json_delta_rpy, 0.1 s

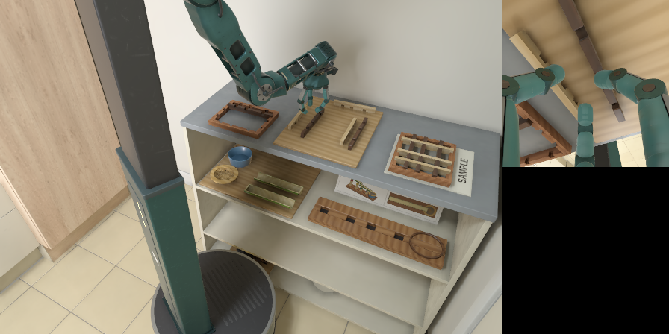R 527 77 72, -1 1 -100, -48 -88 0, 41, tips 0 -33 153, 17 10 152, -29 16 153. Base. Camera -279 -787 756, 40 65 -64, 84 -54 -2

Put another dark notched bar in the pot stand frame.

{"arm": {"position": {"x": 0.3, "y": -1.6, "z": -5.8}, "rotation": {"roll": -0.4, "pitch": 0.0, "yaw": -0.7}}}
